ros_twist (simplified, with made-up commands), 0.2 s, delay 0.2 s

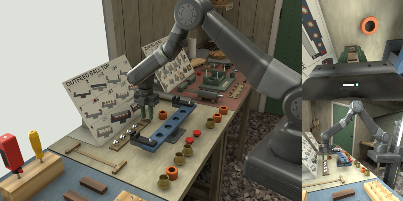R 677 68 29, 0 0 -100, -97 -24 0, 29. Base. Camera -100 785 633, 65 -62 -44, -71 -70 -4

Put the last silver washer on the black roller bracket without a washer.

twist: {linear: {x: -0.005, y: 0.001, z: -0.007}, angular: {x: 0.00, y: 0.01, z: 0.00}}
gripper: {position: 0.025}
cmd_vel: {linear: {x: 0.000, y: 0.000}, angular: {z: 0.00}}
